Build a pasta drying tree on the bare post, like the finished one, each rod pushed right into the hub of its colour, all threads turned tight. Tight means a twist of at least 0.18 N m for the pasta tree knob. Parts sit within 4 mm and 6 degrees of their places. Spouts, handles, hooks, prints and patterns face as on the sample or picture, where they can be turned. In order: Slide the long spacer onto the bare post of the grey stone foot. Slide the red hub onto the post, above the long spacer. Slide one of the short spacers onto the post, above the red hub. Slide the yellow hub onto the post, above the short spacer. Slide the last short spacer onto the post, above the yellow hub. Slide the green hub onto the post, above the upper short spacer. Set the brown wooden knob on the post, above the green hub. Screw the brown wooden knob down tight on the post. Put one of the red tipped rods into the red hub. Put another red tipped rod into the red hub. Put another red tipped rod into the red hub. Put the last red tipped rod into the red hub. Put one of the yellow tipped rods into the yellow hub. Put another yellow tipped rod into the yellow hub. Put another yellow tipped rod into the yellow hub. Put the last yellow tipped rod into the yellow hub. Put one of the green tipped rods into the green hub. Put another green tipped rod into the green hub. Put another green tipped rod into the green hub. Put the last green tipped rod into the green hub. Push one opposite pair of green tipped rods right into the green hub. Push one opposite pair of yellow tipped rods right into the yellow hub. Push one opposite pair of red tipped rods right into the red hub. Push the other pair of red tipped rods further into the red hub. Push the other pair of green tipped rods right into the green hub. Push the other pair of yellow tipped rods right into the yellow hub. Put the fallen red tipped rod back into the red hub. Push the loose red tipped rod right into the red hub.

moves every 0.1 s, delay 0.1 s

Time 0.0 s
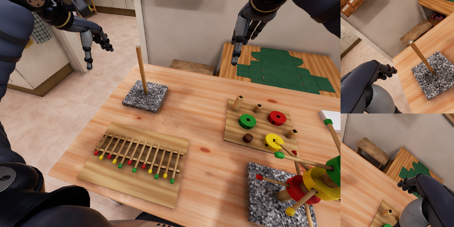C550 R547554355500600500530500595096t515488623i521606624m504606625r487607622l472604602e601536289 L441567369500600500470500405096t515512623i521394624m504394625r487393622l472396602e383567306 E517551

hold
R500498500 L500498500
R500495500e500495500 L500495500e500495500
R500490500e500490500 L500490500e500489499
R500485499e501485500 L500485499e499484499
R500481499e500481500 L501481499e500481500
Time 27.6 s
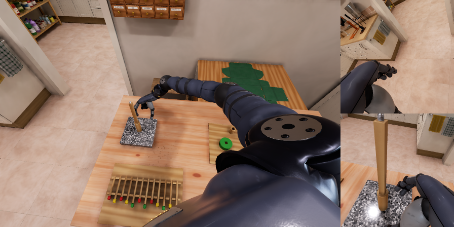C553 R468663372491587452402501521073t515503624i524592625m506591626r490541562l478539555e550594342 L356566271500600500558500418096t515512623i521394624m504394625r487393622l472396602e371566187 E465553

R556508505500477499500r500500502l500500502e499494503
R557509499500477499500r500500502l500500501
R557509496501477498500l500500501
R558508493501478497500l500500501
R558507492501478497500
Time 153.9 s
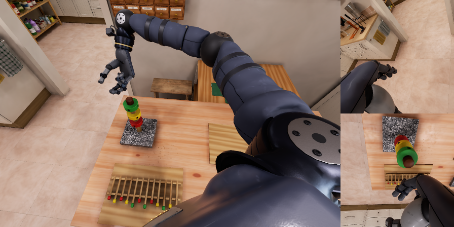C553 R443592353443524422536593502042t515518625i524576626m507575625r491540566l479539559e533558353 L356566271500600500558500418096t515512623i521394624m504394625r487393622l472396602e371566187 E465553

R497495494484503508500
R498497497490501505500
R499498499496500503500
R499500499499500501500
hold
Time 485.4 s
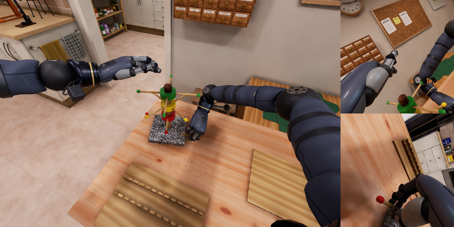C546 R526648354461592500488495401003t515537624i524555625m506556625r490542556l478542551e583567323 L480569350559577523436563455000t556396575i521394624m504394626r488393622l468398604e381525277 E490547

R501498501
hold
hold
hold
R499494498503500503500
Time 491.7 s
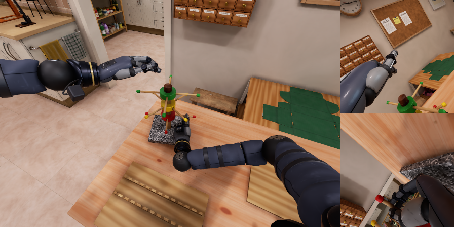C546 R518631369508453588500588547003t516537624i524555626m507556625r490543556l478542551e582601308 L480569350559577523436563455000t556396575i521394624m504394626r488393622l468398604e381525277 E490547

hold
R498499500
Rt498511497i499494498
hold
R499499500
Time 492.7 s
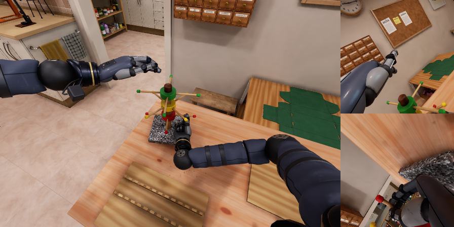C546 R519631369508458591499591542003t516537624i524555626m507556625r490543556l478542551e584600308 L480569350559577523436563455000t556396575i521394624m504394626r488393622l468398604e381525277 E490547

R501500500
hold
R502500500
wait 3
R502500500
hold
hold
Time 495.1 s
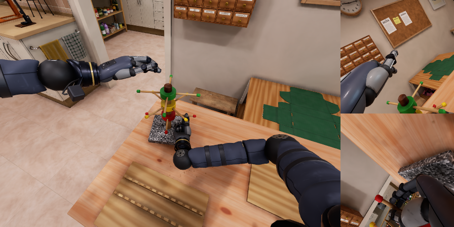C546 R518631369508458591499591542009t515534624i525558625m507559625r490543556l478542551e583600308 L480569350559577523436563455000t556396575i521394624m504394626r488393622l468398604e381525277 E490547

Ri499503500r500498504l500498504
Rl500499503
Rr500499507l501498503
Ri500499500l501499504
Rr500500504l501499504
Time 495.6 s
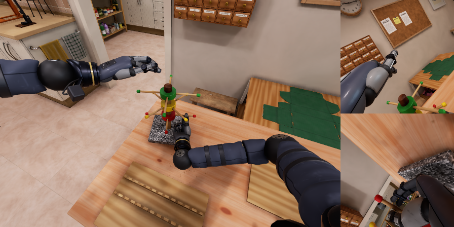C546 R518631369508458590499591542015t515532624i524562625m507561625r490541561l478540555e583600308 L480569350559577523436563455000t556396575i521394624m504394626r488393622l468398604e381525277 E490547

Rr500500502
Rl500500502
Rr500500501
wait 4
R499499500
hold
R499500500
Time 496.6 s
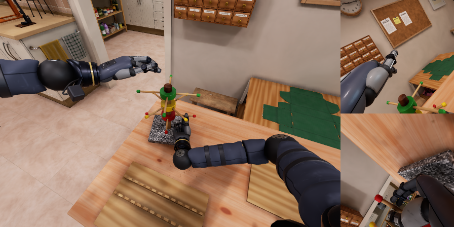C546 R518631369508458591499591542014t515532624i524561625m507561625r490540566l479539560e583600308 L480569350559577523436563455000t556396575i521394624m504394626r488393622l468398604e381525277 E490547

hold
hold
R500501497
R500502495
R499503492
R499504490
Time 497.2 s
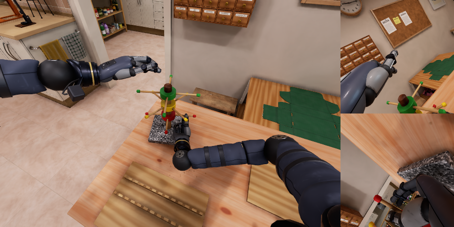C546 R518631368508458591499591542014t515532624i524561625m507561625r490540566l479539560e583601308 L480569350559577523436563455000t556396575i521394624m504394626r488393622l468398604e381525277 E490547

R499505488
R500505487
R508502484
R517497483501500499500
R524490486504498491500
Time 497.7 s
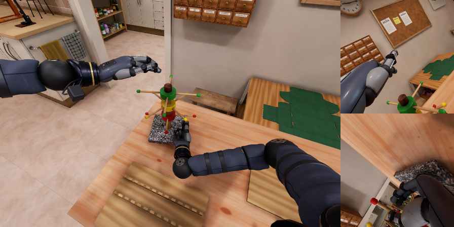C546 R519633361508458591499591542014t515532624i524561625m507561625r490540566l479539560e584603306 L480569350559577523436563455000t556396575i521394624m504394626r488393622l468398604e381525277 E490547

R526485491506496482500e524482500
R525484497508494478500
R522485501508493477500
R519488502508493477500
R517489503509493478500
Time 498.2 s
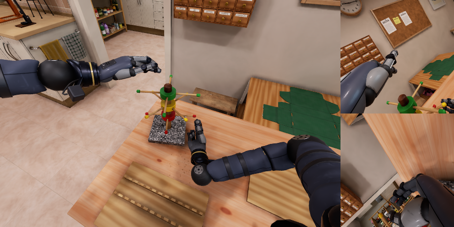C546 R531626357485450585523582552014t515532624i524561625m507561625r490540566l479539560e597594304 L480569350559577523436563455000t556396575i521394624m504394626r488393622l468398604e381525277 E490547

R516489505509493478500
R516489507509494478500
R515491508509494477500e514481498
R514492509509494477500
R514492511509495478500
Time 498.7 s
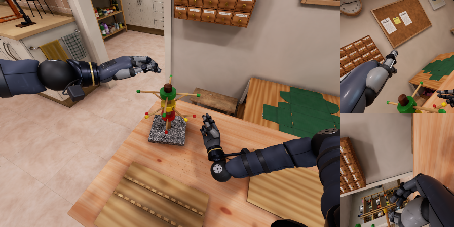C546 R538620360453450573546557569014t515532624i524561625m507562625r490540566l479539560e607584302 L480569350559577523436563455000t556396575i521394624m504394626r488393622l468398604e381525277 E490547

R513493512509496477500
R512494514509497477500
R512495515509498477500
R511497517508499476500e508492494
R509500518507499476500
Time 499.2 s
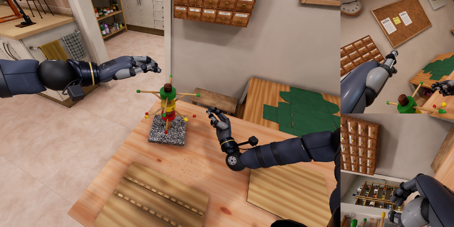C546 R544617366431463562557525579014t515532624i524561625m507562625r490540566l479539560e613575300 L480569350559577523436563455000t556396575i521394624m504394626r488393622l468398604e381525277 E490547

R507502518507498477500
R504503517506498479500
R502503513504498485500
R501503508503499491500
hold
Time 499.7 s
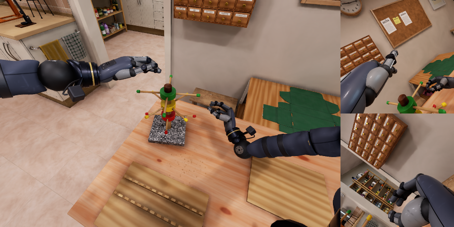C546 R547619375417489555556488582014t515532624i524561625m507562625r490540566l479539560e615572300 L480570350559577523436563455000t556396575i521394624m504394626r488393622l468398604e381525277 E490547

R500501500500500499500
R500500500
hold
Rt500496500i500504500m500504500
Rt500488500i500513500m500512500
Rt500480500i500520500m500520500
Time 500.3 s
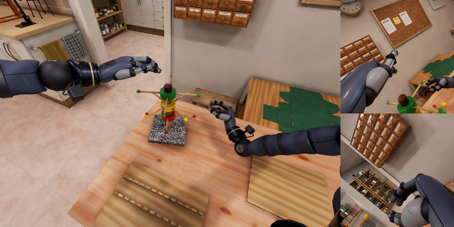C546 R548620376417492555556485582014t515532624i524561625m507562625r490540566l479539560e614572300 L480569350559577523436563455000t556396575i521394624m504394626r488393622l468398604e381525277 E490547

Rt500475500i500525500m499525500
Rt500473500i500526500m499526500
Rt501477499i500524499m500525500
Rt500483498
Ri500507498
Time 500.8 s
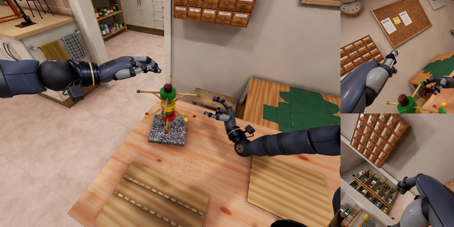C546 R548620376417492555556485582087t515496625i524599626m506598626r490540566l479539560e614572300 L480569350559577523436563455000t556396575i521394624m504394626r488393622l468398604e381525277 E490547

hold
hold
Ri500503499
hold
hold
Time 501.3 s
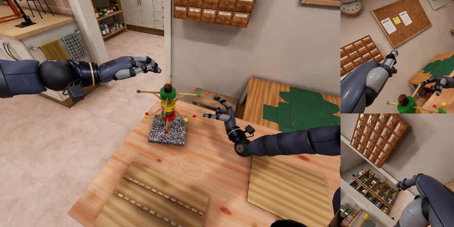C546 R548620376417492555556485582096t515487623i524602625m507606626r490540566l479539560e614572300 L480569350559577523436563455000t556396575i521394624m504394626r488393622l468398604e381525277 E490547

Rt505503501i500505498
Rt534524502i501512495m500509498r500499505l500500501
Rt557554489i502528484m499519495r498509534l500500514
Rt553580469i503534476m498533488r493551554l493522540
Rt516588454i502528476m498536480r493595531l481565536
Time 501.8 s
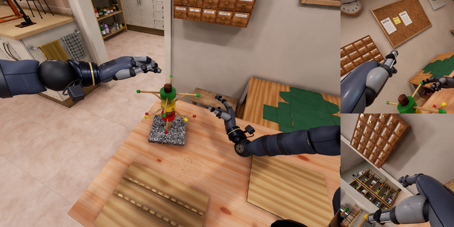C546 R548620376417492555556485582091t549509624i525617620m506615624r490539577l479538563e614572300 L480569350559577523436563455000t556396575i521394624m504394626r488393622l468398604e381525277 E490547

Rt486565462m499521487r495589501l479577513
Rt478535480i500506493m499510491l487559487
Rt488511494i500503496m500506494r500514490l496526484
Rt492505498r499508492l501509492
Rt495502500i498491509m500487511r503487510l507496504
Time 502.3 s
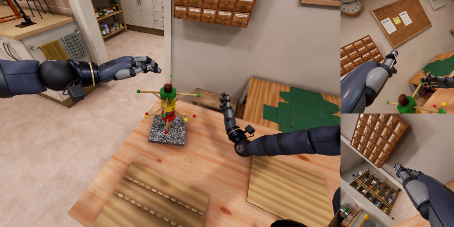C546 R548620376417492555556485582029t561601576i526640601m504651605r483638605l459619589e614572300 L480569350559577523436563455000t556396575i521394624m504394626r488393622l468398604e381525277 E490547

Ri497488511m499485514r504485512l507493507
Ri497489510m499484513r503485511l506491508
Ri498489508m499483511r502483509l503490508
Ri498488507m500485508r501486507l502491506
Ri499489507m500488506r501487505
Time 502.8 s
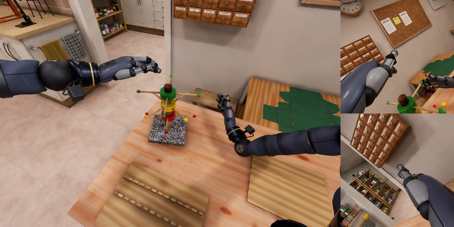C546 R548620376417492555556485582009t555603576i523624615m504630621r487618618l468607600e614572300 L480569350559577523436563455000t556396575i521394624m504394626r488393622l468398604e381525277 E490547

Ri499491505m500492503r500492502
Ri500493504m500493501r500495501
Ri499490504
Rm500495500
Rm500494500
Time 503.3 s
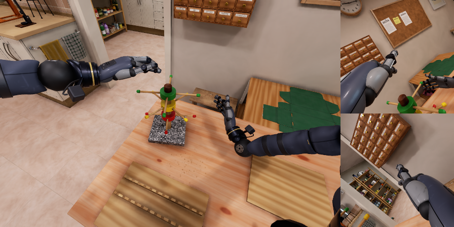C546 R548620376417492555556485582000t556603576i521608623m504617625r487607622l468603603e614572300 L480569350559577523436563455000t556396575i521394624m504394626r488393622l468398604e381525277 E490547

Ri500498501m500493500
Ri500498501m500493500
R497501500i500499501 L500503503499499498500
R492502500i500501500 L499507509497498495500
R489503501i500501500 L497510518493495490500
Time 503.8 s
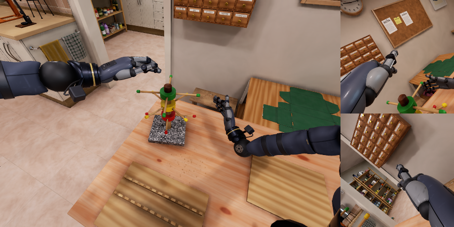C546 R546620376417492555556485582000t556603576i521605624m504607625r487607622l468603603e614573300 L480570351561576523438563454000t556396575i521394624m504394626r488393622l468398604e381526277 E490547

R489503502 L494511527489492485500
R488503502l500499501 L491515531486490482500
R485503502 L488521531486489481500
R482504501l500499500 L486528529487489481500
R480505501500499500500l500501499e487507510 L484533525487489480500
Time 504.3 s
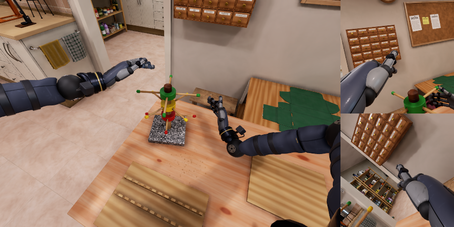C546 R539622377417492555556485582000t556603576i521605625m504607625r487607622l468602604e610575303 L476579365578560519467564431000t556396575i521394624m504394626r488393622l468398604e380544283 E490547

R478505502e485506512 L486535520488490479500
R478504502l500499501 L488537517489490479500
R480504501 L490538515489491479500
R484504501l500499501 L492540513488492478500
R486503501l500502499 L494542512488492478500
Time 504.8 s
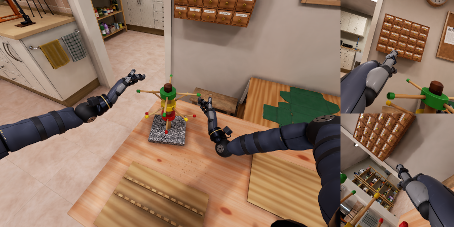C546 R529624378416492554555485582000t556603576i521605625m504607625r487607622l468602604e603579308 L471595375592533523501554416000t556396575i521394624m504394626r488393622l468398604e383571283 E490547

R486503501 L497544511489492479500
R487502501l500501499 L503546510489492479500
R490502501 L512548508488492479500
R492501500 L521541505490493482500
R495500500 L528527502493495488500
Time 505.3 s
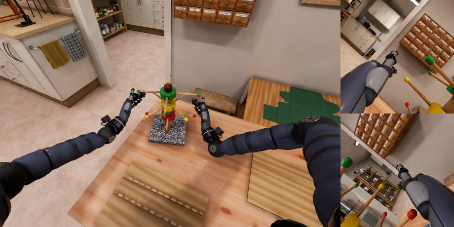C546 R521626379416492554555485582000t556603576i521605625m504607625r487607622l468601604e598582311 L472621382594498534533523409000t556396575i521394624m504394626r488393622l468398604e397594284 E490547

R496500500 L526514500496497494500
R496500500 L517506499
L508501499
hold
hold
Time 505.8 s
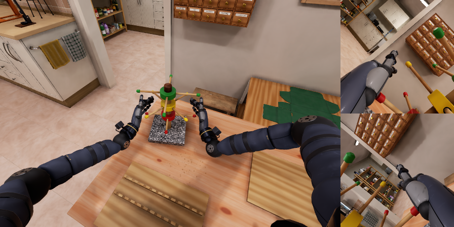C546 R519626379416492554555485582000t556603576i521605625m504607625r487607622l469600605e597582312 L481627382592492538539516409000t556396575i521394624m504394626r488393622l468398604e407603284 E490547

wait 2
R496500500 L503500500
R493500501 L507500499
R491501501 L509500499e504500502
R491501502 L510499499e505500502
R490500501 L510499499e505502501
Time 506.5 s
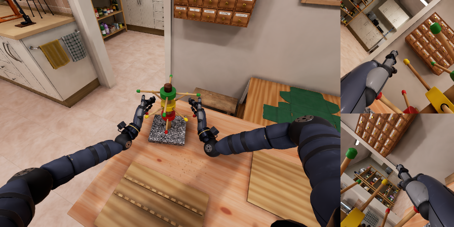C546 R517626379416492554555485582000t556603576i521605625m504607625r487607622l469600605e595583312 L484627382592492538538516409000t556396575i521394624m504394626r488393622l468398604e408603285 E490547

R491499501 L510500499e505503500
R493499501 L508500499e504502501
R495500501 L505500499
R496500500 L504500499
R496500500 L504500499
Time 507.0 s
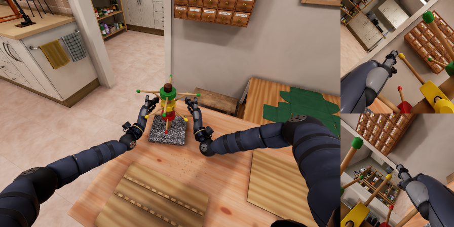C546 R513626380416492554555485582000t556603576i521605625m504607625r487607622l468600605e592584314 L488626381592492538538516409000t556396575i521394624m504394626r488393622l468398604e410604285 E490547

R496500500
hold
hold
R494499499 L505499500
R492499498 L506499500
R490499498 L507498500
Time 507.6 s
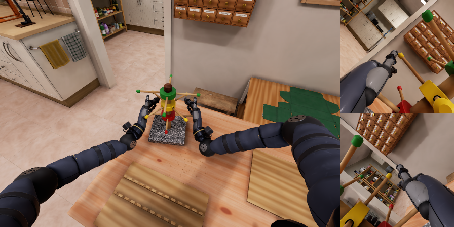C546 R512626380416492554555484582000t556603576i521605625m504607625r487607622l468601604e592584314 L489627381592492537538516409000t556396575i521394624m504394626r488393622l468398604e410604285 E490547

R490499498 L508498499
R491499499 L508498499
hold
hold
R494499499
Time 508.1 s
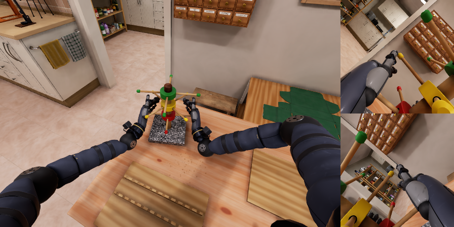C546 R511626379416492554554484582000t556603576i521605625m504607625r487607622l468601604e591585314 L489626382592492537538516409000t556396575i521394624m504394626r488393622l468398604e411604285 E490547

hold
R492498499
R490498499e492500504
R489498499 L508498498
R489499500
hold
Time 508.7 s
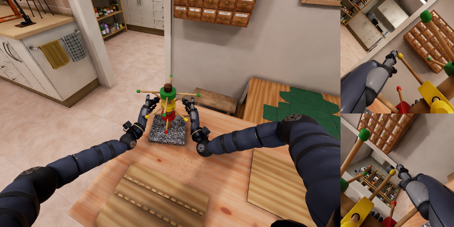C546 R509626379416492554555484582000t556603576i521605625m504607625r487607622l468601604e590584315 L489626381592492537538516409000t556396575i521394624m504394626r488393622l468398604e410604285 E490547

hold
hold
R492498499
R490498499 L509499498
R489498500
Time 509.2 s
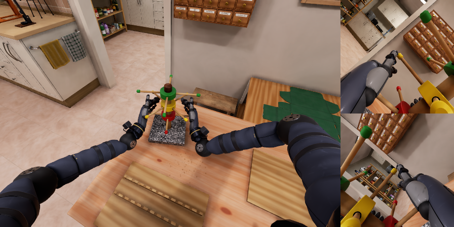C546 R508626379416492554555484582000t556603576i521605625m504607625r487607622l468601604e589585315 L489626381593492537538516409000t556396575i521394624m504394626r488393622l468398604e410604285 E490547

R490499500 L510499498
hold
hold
R490498500
hold
R489498499
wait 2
R491499499 L508499499
R493499498 L506500500
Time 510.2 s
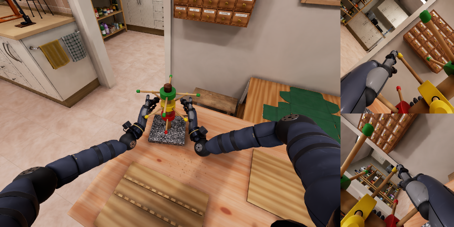C546 R507626379416493554554484582000t556603576i521605625m504607625r487607622l468602604e588585315 L489626381593493537538516409000t556396575i521394624m504394626r488393622l468398604e410604285 E490547

R496500498 L503500500
R500500499 L500500500
R504500499 L498500501
R509500499 L495500501
R517500498 L494500501
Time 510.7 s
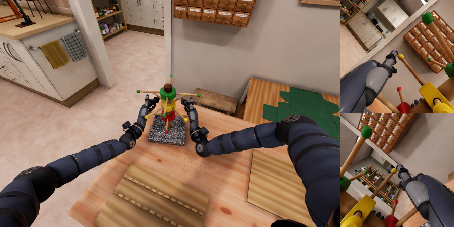C546 R509626379416492554554485582000t556603576i521605625m504607625r487607622l468602604e589585315 L488626382593492537538516409000t556396575i521394624m504394626r488393622l468398604e410604285 E490547

R524500498 L494500500
R523500498 L496500500
R517500498
R509500499
L499500500
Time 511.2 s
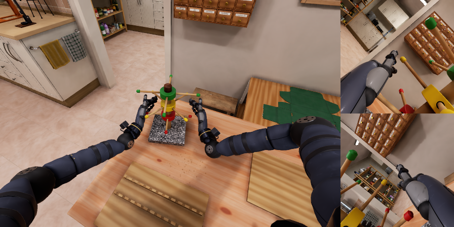C546 R518626378416492554555485582000t556603576i521605625m504607625r487607622l468602604e596583312 L486626382592492538538516409000t556396575i521394624m504394626r488393622l468398604e409603285 E490547

hold
hold
L499499498500504500500
L499499497500509500500
L498499497500514500500
L499498497500517500500
